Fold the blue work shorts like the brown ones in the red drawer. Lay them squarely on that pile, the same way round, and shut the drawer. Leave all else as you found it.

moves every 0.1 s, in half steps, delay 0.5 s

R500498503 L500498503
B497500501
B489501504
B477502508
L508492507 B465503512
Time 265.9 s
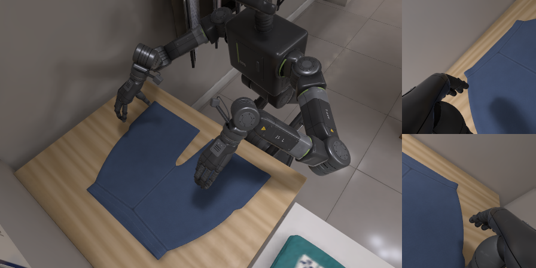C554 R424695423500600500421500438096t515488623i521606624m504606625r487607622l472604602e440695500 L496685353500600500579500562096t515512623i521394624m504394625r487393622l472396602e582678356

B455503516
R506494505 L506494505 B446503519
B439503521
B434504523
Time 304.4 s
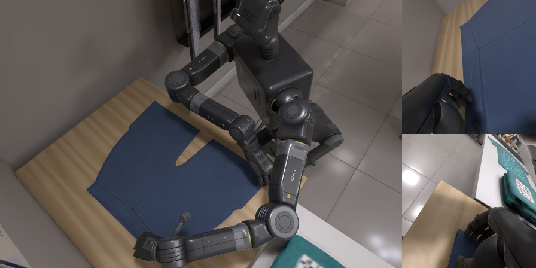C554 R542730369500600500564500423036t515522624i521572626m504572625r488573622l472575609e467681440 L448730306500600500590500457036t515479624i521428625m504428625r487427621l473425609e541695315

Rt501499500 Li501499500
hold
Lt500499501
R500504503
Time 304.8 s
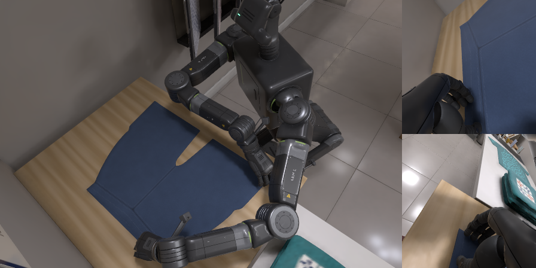C554 R542730370500600500564500423036t515522624i521572626m504572625r488573622l472575609e467682440 L448730306500600500590500457036t515479624i521428625m504428625r487427621l473425609e541695315

L502506503i500499501
hold
Lm499499501
Ri500501500
hold
Rt501500501 Lt500500499
Rm499501500 Li500498500m500499500
Rt501502500i500498500m500498500r500498500l500498500 Lt500497499i500501500m500501500r500502500l500502500
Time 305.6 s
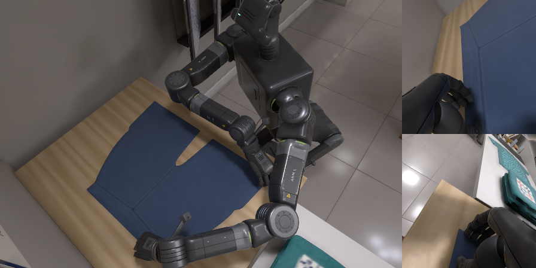C554 R542731370500600500564500423036t515521624i521572625m504572625r488573622l472575609e467682440 L448730306499600500590500457036t515479625i521428626m504428626r487427621l473425609e540695315

R498504504t501504500i500497500m500499500r500494500l500494500 L501506502t500495500i500502500r500505500l500505500
R496504505t501511498i500494499m500497500r500494500l500494500 L500504503t501490498i500505499m500503499r500507500l500507500
R498504507t502520495i500490498m500495499r500495500l500495500 L498506504t501482496i500509498m500505499
R498504507t502526492i500487497m500492498r500497500l500497500 L498506504t502475492i500514496m501507498l500504500
R498504507t502523492i500488497m500492498r500497500l500497500 L498504504t502477492i500514496m501507498r500502500
R498502507i499491498m500493499r500496500l500496500 L498504504t501484494i499512497m500506499r500503500l500503500
R498502507t501508497i499493498r500496500l500496500 L498502504m500505499r500504500l500503500
R498502507t501509497i499491498m501495500r500496500l500496500 L498502504t500491497i499509498m500504500r500504500l500504500
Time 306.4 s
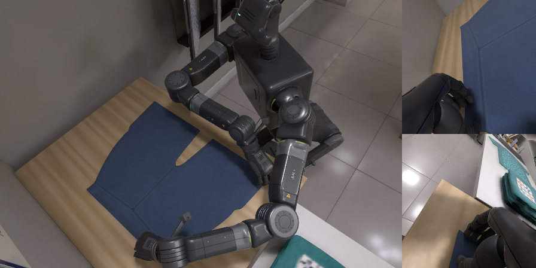C554 R541731370500600500564500423028t515526624i521568625m504570625r488567622l472569609e467682441 L447730306499600500590501457027t516473623i521431625m504430625r487433622l472431609e540695316

R498504507r500496500l500496500 L495504504t501489496i500510497m500504499r500504500l500504500
R496506508t502511496i500489497m500495499r500496500 L495506504i500511497m500504499r500503500
R496506508t502512495i500488496m500495498r500496500l500497500 L495506504t501487494i500512496m500504499r500503500l500503500
R495506509t502513495i500487496 L496506505m500504499
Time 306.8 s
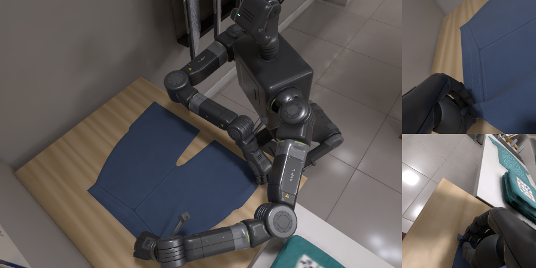C554 R541731371500600500564500423002t516545619i521560623m504563623r488564622l472566609e466682441 L446731307500600500590500457001t517455618i521440623m504437623r487435621l472434609e540695316

R495506509t502514493i500486495m500494498l500498500 L495506506t501486494i499512496m500505499r500502500l500502500
R495506509t502515493 L495506506i499513496
R496506508r500498500l500498500 L494506505t501485494l500501500
R496504508i499485495 L495506504i500514495m500505498r500502500l500502500
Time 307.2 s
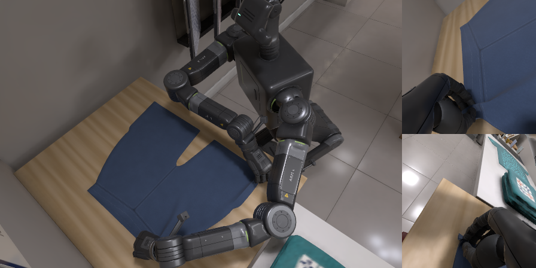C554 R540731371501600499564499423000t516545620i520560624m504559624r487559622l472561609e466682442 L446731307500600500590500457000t517455619i521441624m504440623r487441622l472439609e539695316

Rm501494498 Lt501484493
R496506505t502516493 Lt501484493
R498506504m500493498r500498499l500499500 L501506504i499515495r500501500
Ri499484494 Ll500501500
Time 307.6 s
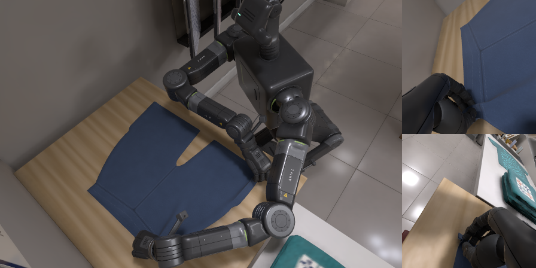C554 R540731372501600499564499423000t516545620i521560625m504559624r487557622l472558609e465682443 L445731307499600500590500457000t517455620i520441624m504442624r488443622l472441609e538695316

Rt502517492r500498499 Lt501483492m501505498r500501500
Rm501493497r500498500l500499500 L500506503m501506499r500501500l500501500
Lt501482492i500515494
Li500516494r500501500l500501500
Lr500501500
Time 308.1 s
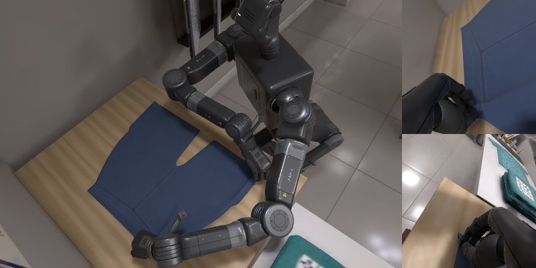C554 R539731373501600499564499423000t516545620i521560625m504558625r487555622l472556609e465682443 L444730308499600500590500457000t517455621i520441625m504443623r488445622l472443609e537695317

Lt501481491m500506497l500501500
Li498517494r500501500l500501500
R498502504 L501504504
R498494504502500503500 L501500504500498497500r500501500
R498484504 L501494504498498497500t500480490i498517493r500501500l501501500
R501474504498500501500t502518492i499483494m500493497 L501488504m500506498
R501466504496500498500 L501482504497498500500
R499460506498500497500r500498500l500499500 L499476506497498500500i499518493l500501500
R495454506498500497500t502519491i499482493m500492497 L498472507494498499500r500501500
